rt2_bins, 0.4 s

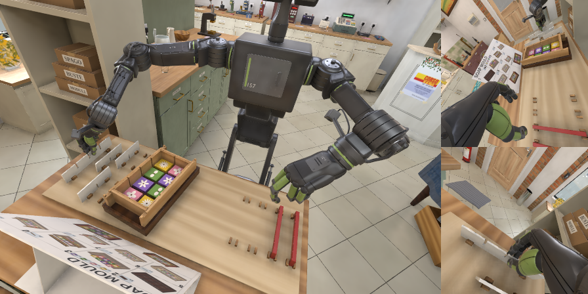R 476 -561 60, 0 0 -100, -3 -100 0, 0, tips 15 39 125, 24 54 126, 6 54 125, -10 40 66, -21 39 59. L 557 155 250, 0 0 -100, -47 88 0, 60, tips 15 -9 125, 24 -84 125, 6 -84 126, -10 -40 66, -21 -39 59. Base. Camera 926 52 647, -75 -18 -64, -31 95 10

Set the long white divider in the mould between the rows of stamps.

0 130 141 166 128 128 210 255 128 131 127 127 127 127 128 127 127 128 128 125 129 128 126 128 128 128 128 128 128 93 128 128 128 128 128 128 128 128 128 128 128 128 128 128 128 128 128 128
